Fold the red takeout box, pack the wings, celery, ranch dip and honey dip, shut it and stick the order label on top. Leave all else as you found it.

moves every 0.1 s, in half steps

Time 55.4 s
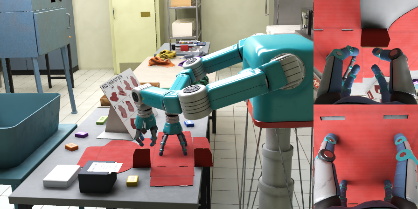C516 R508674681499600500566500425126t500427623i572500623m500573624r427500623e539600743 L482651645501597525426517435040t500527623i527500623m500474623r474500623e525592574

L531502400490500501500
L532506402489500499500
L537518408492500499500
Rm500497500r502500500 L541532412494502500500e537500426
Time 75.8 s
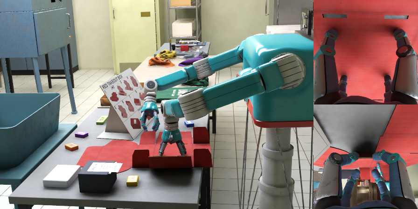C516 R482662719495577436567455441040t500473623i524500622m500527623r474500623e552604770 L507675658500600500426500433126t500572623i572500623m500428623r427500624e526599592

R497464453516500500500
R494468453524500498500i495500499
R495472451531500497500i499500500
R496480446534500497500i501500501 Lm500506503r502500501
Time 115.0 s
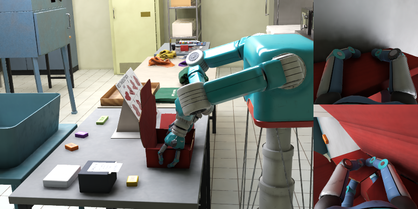C516 R504668701426567504543552426005t500492622i508500622m500510624r490500622e543595761 L501673640459591492426462444033t500524622i522500621m500478621r476500621e524591580

Rt500496500i504500500m500505500r496500500
R500516503503500503500t500487500i514500500m500513498r487500500
Rt500486500m500514498
Rt500491500i509500501m500508499r492500501
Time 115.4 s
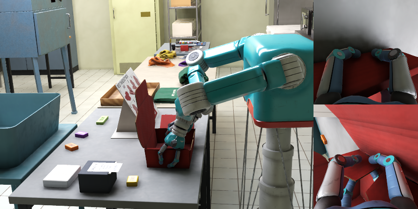C516 R505668701427569504544551426029t500479623i519500622m500522622r480500622e543595761 L501673640459591492426462444033t500524622i522500621m500478621r476500621e524591580

Ri505500501m500503500
Rt500501501i504500502m500499501
hold
hold
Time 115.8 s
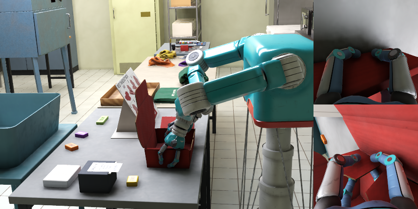C516 R505668701427569504544551426031t500478623i521500623m500522623r478500623e543595761 L501673640459591492426462444033t500524622i522500621m500478621r476500621e524591580

hold
hold
R510490502501504492500t500496500i507500500m500504500r496500500 L498528494
R524466503502508477500t500492500i511500500m500507500r493500500 L498518494
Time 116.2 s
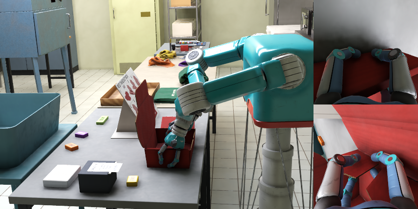C516 R506668702430572505545548425031t500478624i523500624m500522623r477500623e543594762 L501673640459591492426462444033t500524622i522500621m500477621r476500621e524591580

R524446500499508472500 L498518494
R527440501497508466500i503500500 L498518494
R524436506496504456500
R519434513494500447500
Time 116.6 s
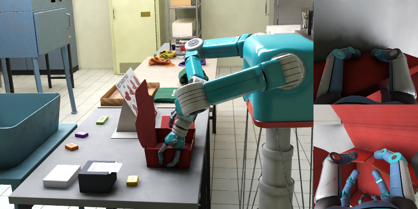C516 R513654703457590506554531422044t500471624i530500624m500529623r471500623e542581766 L500673640458590492427461444033t500524622i523500621m500477621r476500621e524591580

R517440538488500449500
R519450568485498458500
R518464589484498469500 L500520494
R516472596482498476500
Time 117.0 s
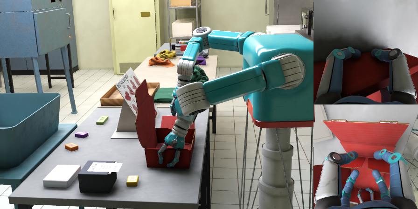C516 R518644718484599494560505420045t500471624i530500624m500529624r471500623e553568780 L500673640457590492427461444033t500524622i522500621m500477621r476500621e524591580

R511478599480498480500
R502486598477498483500
R483512588468498488500e565502545
R464530575461498494500
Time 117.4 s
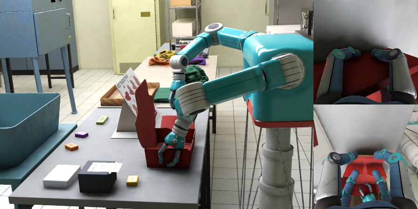C516 R516644739495596473560481423045t500471624i530500624m500529624r471500623e570566794 L500673640457590492427461444033t500524622i522500621m500477621r476500621e524591580

R471524546475498498500
R489508515
hold
hold
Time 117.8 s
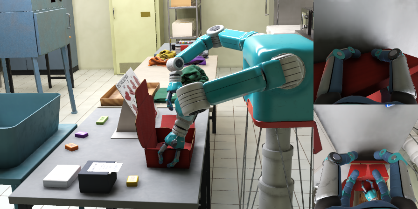C516 R514646742496594466561476425045t500471624i530500624m500529623r471500623e573569796 L500673640458590492427461444033t500524622i522500621m500477621r476500621e524591580

hold
hold
R497500497
R497502497
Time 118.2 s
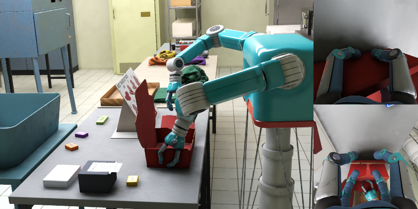C516 R514646742496594466561476425045t500471624i530500624m500529623r471500623e572569796 L500673640458590492427461444033t500524622i522500621m500477621r476500621e524591580

hold
hold
hold
R501526507500502500500
R503550513
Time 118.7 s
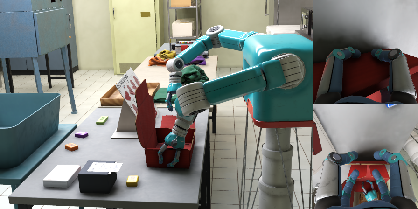C516 R514649743495594466561476424045t500471624i530500624m500529624r471500623e572570796 L500673640458590492427461444033t500524622i522500621m500477621r476500621e524591580

R503552503500502500500
R498540488
R496518474
R496498464
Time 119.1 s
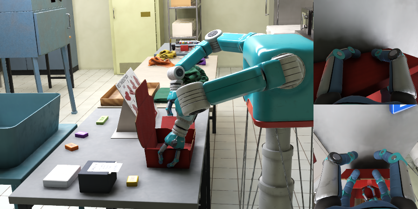C516 R514657742495594466560476424045t500471624i530500624m500529623r473500623e571575795 L500673640458590492427461444033t500524622i523500621m500477621r476500621e524591580

R495480457r497500501
R495468457
R495464454r496500501e477480485
R495466454r496500501
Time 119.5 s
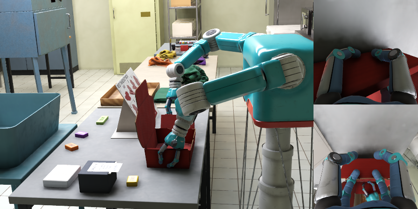C516 R512651733494594466560476423045t500471624i530500624m500529623r472500623e567572793 L500673640458590492427461444033t500524622i523500621m500477621r476500621e524591579

R494468453r496500501
R493472451
R493476448
R493482448r498500500
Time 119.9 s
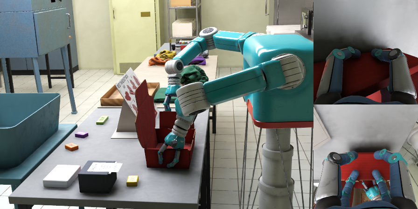C516 R511645723494594466560476424045t500471624i530500624m500529624r470500624e562570789 L500673639458590492427461444033t500524622i523500621m500477621r476500621e524591579

R493490451
R494500456
R493512461
R493522464r501500500
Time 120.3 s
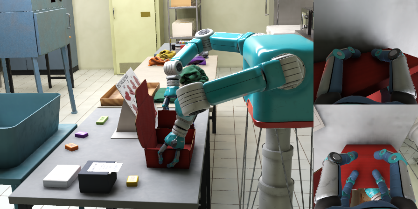C516 R510645714495594466560476424045t500471624i530500624m500529623r469500623e556572784 L500673639458590492427461444033t500524622i523500621m500477621r476500621e524591579

R494522465506500500500
R494516465512500498500
R493510464516500497500e462492456
R494510465519500497500 Le503510503
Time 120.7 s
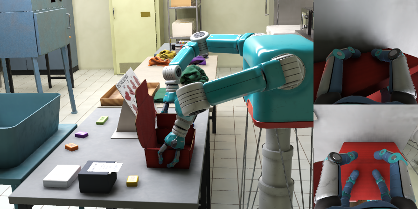C516 R508649706496596473560481422045t500471624i530500624m500529623r471500623e549573776 L500673639458590492427461444033t500524622i523500621m500477621r476500621e524591579

R496512467521500497500
R495516470524500498500m500501500
R496520474527500495500
R497524479529500494500
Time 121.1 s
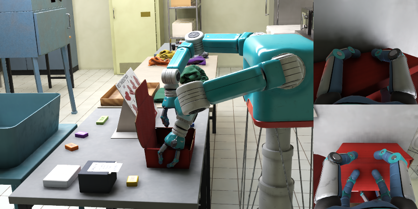C516 R507652700498600491559494420043t500471624i530500624m500527623r473500622e541572763 L500673639457590493427461444033t500524622i523500621m500477621r476500621e524590580

R500530487520498496500m500503501r497500501
R500538494m500504501
R503550503r495500502
R502564506m500506503r493500503
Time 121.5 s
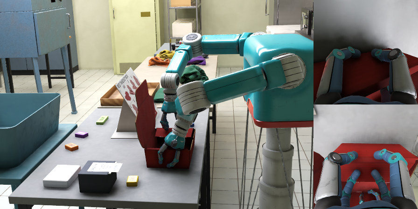C516 R507655698498600498560499420041t500470624i530500624m500525620r476500620e538574757 L500673639457590492427461444033t500524622i523500621m500477621r476500621e524590580

R505576509m500508505r491500505
R501568504i499500499
R501530502m500503502r496500502
Rt500501500m500500501r499500501
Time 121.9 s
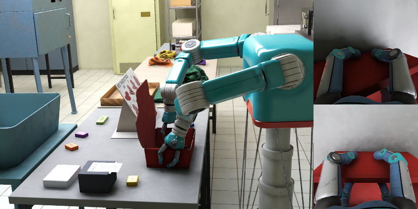C516 R507667699500600499560499420050t500470624i529500623m500534624r466500625e538581755 L500673640458590493427461444033t500524622i523500621m500477621r476500621e524590580

Rt500502499m500498500r501500500
Rr502500499
R500500500501500502500i497500501m500496499r505500499
R500500503505500509500i496500500r504500498
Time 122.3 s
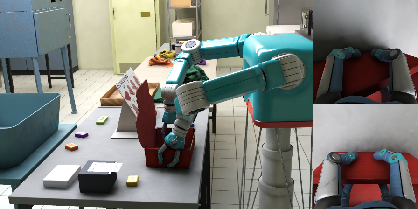C516 R507668699499600500559500420050t500471623i529500623m500534625r467500625e538581755 L500673640458590492427461444033t500524622i523500621m500477621r476500621e524590580

R500500503507500515500t500500501i495500500
R500500503510498518500t500512496i484500493m500479492r520500492
R500500503510498518500t500523489i469500482m500462481r535500482
R497500503508498519500t500530481i461500470m500455468r542500470
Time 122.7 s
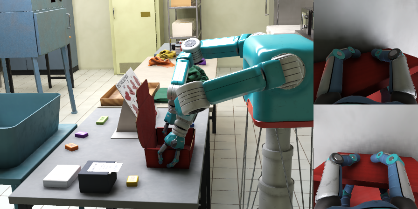C516 R507668700487599506559513421029t500479621i520500620m500521620r481500619e537579754 L500673639457590492427461444033t500524622i523500621m500477621r476500621e524590580

R497500500508498519500t500524484i466500474m500467477r531500478
R499498498508498519500t500520488i469500477m500475482r525500482
R499498498508500519500
R498500501508500519500t500520487
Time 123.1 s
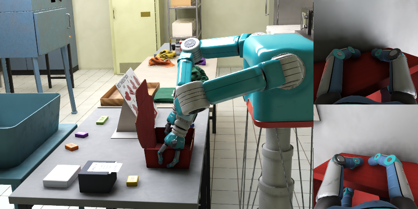C516 R507668700473596512558526422013t500484619i516500619m500511616r490500617e537579753 L500673639458590493427461444034t500524622i523500621m500477621r476500621e524590580

R497500503510498521500t500519488i471500479m500477484r523500483
R497500503510498521500t500514492i477500487m500484491r516500489
R498500504508500519500t500516490i474500484m500481488r519500486
R497500505508500512500t500520487i471500480m500478485r522500482
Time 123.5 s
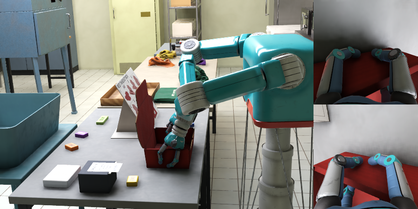C516 R507668700460590517554538425013t500484620i515500619m500511616r491500618e536580750 L500673639458590492427461444034t500524622i523500621m500477621r476500621e524590580

R497500505t500522484i468500476m500475481r525500478
hold
hold
R498504507t500517489i474500483m500480487r519500485
R498508507t500512493i481500489m500488493r512500491
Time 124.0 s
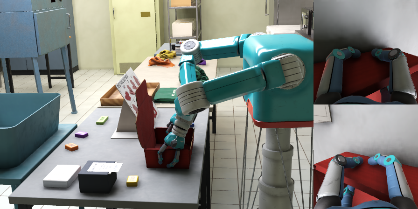C516 R507668700459589518554539425013t500484620i515500619m500511616r491500618e536580750 L500673639458590492427461444034t500525622i523500621m500477621r476500621e524590580

R497514505t500507496i488500494m500494498r506500496
R498520504t500504498i492500497m500498500r502500499
R500524506t500502499i495500499m500501502r499500501
R500526506t500501499i497500500m500502502r497500501
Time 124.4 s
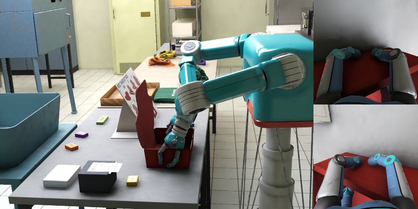C516 R507669700458589518553540425015t500483620i515500619m500511617r490500617e536582749 L500673639457590492427461444034t500525622i523500621m500477621r476500621e524590580

Rt500499500i499500501m500502502r497500501
R500516503i500500501m500503502r496500502
Rt500498501i501500501m500503502
Rt500501500i499500500m500501501r499500501
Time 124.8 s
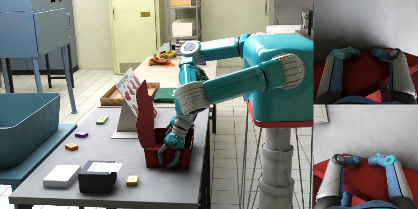C516 R507671700459589519554540426020t500482620i515500620m500515619r485500620e536582749 L500673639458590492427461444034t500525622i523500621m500477621r476500621e524590580

Rt500502500i498500500m500498500r501500500
Rt500511496i486500493m500487494r513500494
Rt500520488i473500481m500474482r526500482
Rt500524483i467500472m500469474r530500474
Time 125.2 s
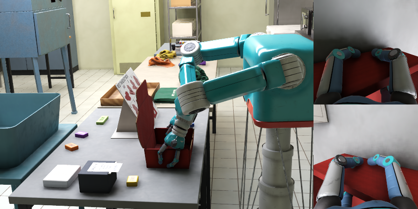C516 R507671700460590519554539426014t500485620i513500619m500513619r488500619e536582749 L500673639458590492427461444034t500525622i523500621m500477621r476500621e524590580

Ri468500473r529500475
Rt500522484
hold
Rt500521485
hold
Ri469500474m500470475r529500476
Rt500516490i475500482m500476483r523500483
Rt500510495i483501490m500484490r515501491
R500516503t500506497i488501494m500489494r510501495
R500522503t500503498i492501496m500493496r506501497
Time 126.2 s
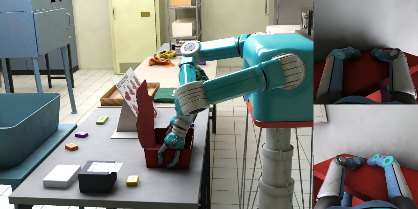C516 R507671700460590518554539425014t500485620i513500620m500513619r488500619e536582749 L500673639458590492427461444034t500525622i523500621m500477621r476500621e524590580

R500528503t500502499i495500498m500496499r503500499
R500530503t500501500i497500499m500498500r501500500
R500532503t500501500i498500499m500500501r499500500e499516490
Rt500499500i499500499m500501500r499500500
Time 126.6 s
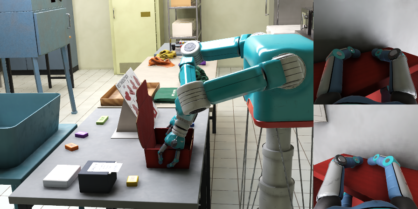C516 R507671700460590518554539425016t500484621i514500620m500513620r488500619e536582749 L500673639457590492427461444034t500525622i523500621m500477621r476500621e524590580

Rr498500501
Ri500500501m500502500
Rm500502501r498500501
R498530504
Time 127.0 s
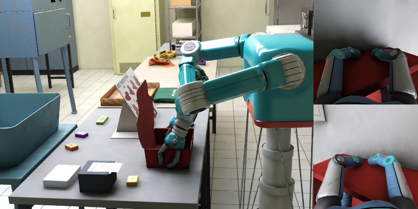C516 R507672700461590518555538425019t500482621i515500621m500514620r486500620e536582749 L500673639458590492427461444034t500525622i523500621m500477621r476500621e524590580

R500532506i498500500m500500501r500500501
R500532506t500501500
hold
hold
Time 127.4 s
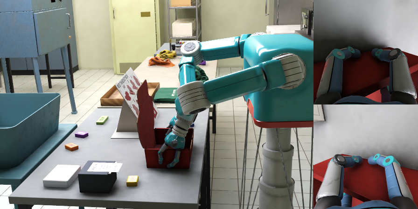C516 R507672700462591518555538425019t500482621i515500621m500515621r486500621e536582748 L500673639457590492427461444034t500525622i523500621m500477621r476500621e524590580

hold
R500516506i499500500 L495512497502504506500t500499500
R500500506t500500499i499500500 L489506493t500499500i499500500
R498492504501500507500t500498500i502500500m500501500r498500500 L489498493504504505500t500501500i501500500m500499500r499500500
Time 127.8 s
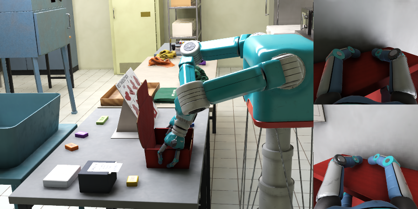C516 R507671700462591518555538425019t500483621i515500622m500515621r486500621e536581749 L500672639458590492427461444034t500525622i523500621m500477621r476500621e524590580

R498486504498502504500t500497500i503500500m500503500r497500500 L492492494503502500500t500503500i503500500m500497500r497500500
R500484503496502498500t500495501i505500500m500503500r496500500 L498490494503502495500t500505500i505500500m500495500r495500500
R501488504496500493500t500492501i510500501m500508500r490500501 L500488497503500492500t500508500i509500501m500491501r492500501
R501488502495500488500t500483501i518500501m500520500r478500501 L502488499504500489500t500516500i517500501m500481501r483500501
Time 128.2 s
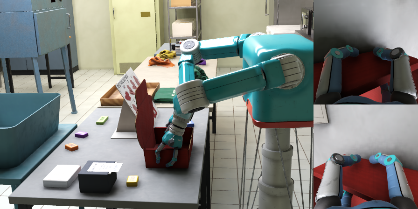C516 R506669701463591517554536424027t500479621i519500621m500519622r482500621e536579751 L499671638460592494425464444042t500528623i526500621m500473621r473500621e523588578

R501488502494502487500t500476501i525500501m500532499r468500500 L502488499504500486500t500519501i520500502m500473501r480500502
R501488502493502485500t500479501i524500501m500535498r474500501 L500488500503498485500i517500501m500474499r483500501
R500486500493502485500m500518500r485500500 L500488500501498483500t500508500m500480498
R498486501493502485500m500504501 L502486499501500483500m500488498
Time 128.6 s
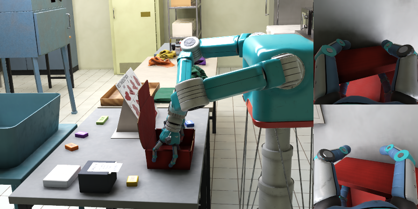C516 R506667701474596512557525422087t500453623i545500623m500554622r452500623e537577753 L499668638472596495422475442091t500548623i547500623m500444622r453500623e523586576

R500484500493500485500t500498500m500496502r499500500 L500484497503500485500m500495499
R501482502493500485500m500496501 L499482498503498485500m500500501
R501480502494502487500 L500480500503498485500m500504501
R500478500494502487500 L501478502504500486500m500507501
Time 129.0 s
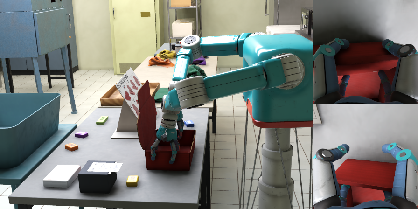C516 R506663701485599507558515420085t500451623i549500623m500550623r451500623e538575756 L499665638484599497420485441097t500549623i549500623m500439622r451500623e523584575

R500474500495500488500 L502472499502500487500t500497500i495500500m500507502r506500500
R501462502495500491500 L502462499501500489500t500491500i486500499m500515502r514500499
R504452502496500493500 L503450500501500492500t500484499i477500497m500524501r522500497
R510446502496500493500e505466512 L509444498501500492500t500485498i477500496m500528499r520500496
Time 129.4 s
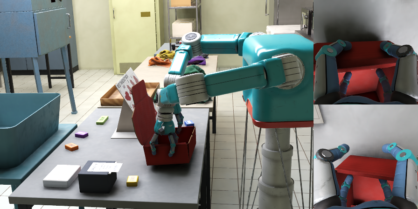C516 R507657701492600504559508420085t500451623i549500623m500550623r451500623e539571758 L499659638492600498420492441086t500544623i544500623m500445623r459500623e523580574

R518444503496500493500 L518444490501500492500t500508500i509500501m500505500r488500501
R547452509495500491500 L543452476502500490500i518500501r481500502e507470465
R570464514495500491500 L562464468502500490500t500513501i523500501m500496499e511472457
R552476511 L545478475500500494500i510500500m500499499r492500500
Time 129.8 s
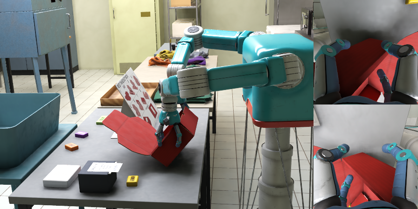C516 R516646703499600500559501420086t500451623i549500623m500551623r451500623e542564764 L507647634499600500419499441085t500548623i550500623m500450623r454500623e524573567

R520490504500500497500m500498500 L517492489t500501500i501500500
Li496500500
Rm500497500 Lm500502500
Rm500498500 L503498500m500501500
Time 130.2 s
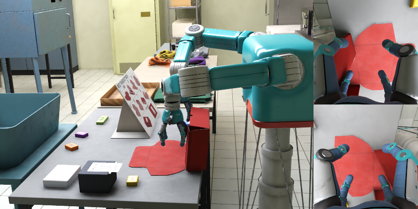C516 R518645703500600500559500420085t500451623i549500623m500549623r451500623e542564765 L509647632500600500419500441085t500549623i550500623m500451623r451500623e525573565

Rm500499500
Rm500501500 L504498502
R503498500 L506496500m500499500
L506496500
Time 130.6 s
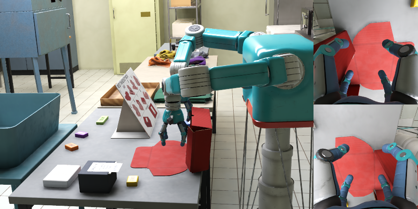C516 R518645703500600500559500420084t500451623i549500623m500549623r451500623e542564765 L509647633500600500419500441084t500549623i549500623m500451623r451500623e525573565

hold
R503496500
L503498500
hold
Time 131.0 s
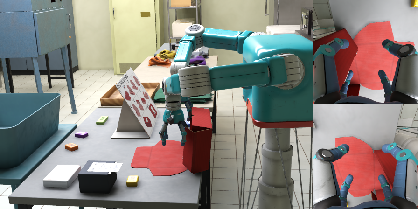C516 R518645703500600500559500420085t500451623i549500623m500549623r451500623e543564766 L510646633500600500419500441085t500549623i549500623m500451623r451500623e525572565

R496498501500498500500t500506500i493500500m500493500r507500500 L496496498500498500500t500494500i493500500m500507500r507500500
R480496501500496497500t500512500i488500500m500488500r512500500 L479494494500496500500t500488500i488500500m500513500r512500500
R467494502499494493500t500512500i488500500m500488500r512500500 L466492487503492500500t500488500i488500500r512500500
R467496499498492486500t500512500i488500500m500488500r512500500 L464492476506492500500t500488500i488500500m500512500r512500500
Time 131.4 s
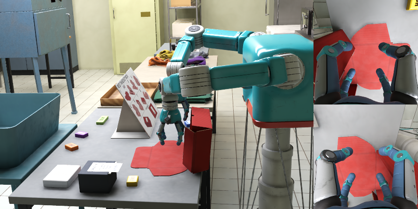C516 R515644704502600500561499421070t500459623i541500623m500542623r458500623e542564764 L506646632500600500421500439069t500541623i542500623m500458623r458500623e525572564

R475496495499492480500t500506500i494500500m500493500r507500500 L467490465510494499500t500494500i493500500m500506500r506500500
R485496495498494476500t500512497i483500495m500483496r517500496 L471486457514494498500t500488497i483500496m500517496r517500496
R496498493497496471500t500504500i495500500m500496500r504500500 L476484447520496499500t500496500i495500500m500504500r505500500
R508500491497498469500t500504499i494500499m500494499r506500499 L484484435524498498500t500497499i496500499m500504499r504500499
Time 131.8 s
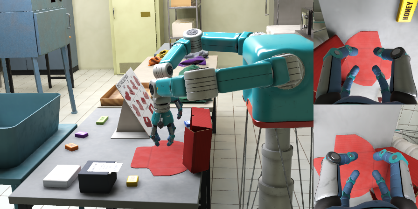C516 R511644703519598499564487424044t500471622i528500621m500528622r472500622e539569759 L499644624501600509424507435044t500529622i528500622m500472622r472500622e530573554

R517500489498498467500t500514495i482500493m500482493r518500493 L490484427526500499500t500487496i483500494m500517494r517500494
R521500487498500467500t500499501i502500501m500501501r499500501e489522472 L492484426528500499500t500501501i502500501m500499501r498500501
R522500489497500469500e491520474 L490482427528500499500
R521502490497500469500r489500504 L490482427527500498500
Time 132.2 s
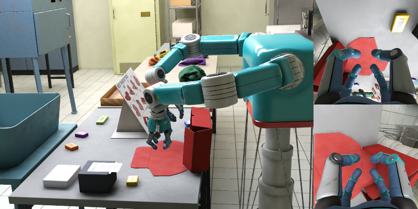C516 R515644700545589496558468425036t500474622i524500622m500524622r476500622e537574753 L496640607502595532425522438037t500526622i525500622m500476622r475500622e541573537

R521502490498500467500 L493486440524500498500
R522502489498500467500 L497492469
R522502489498500467500 L501496492
R522502489498500467500
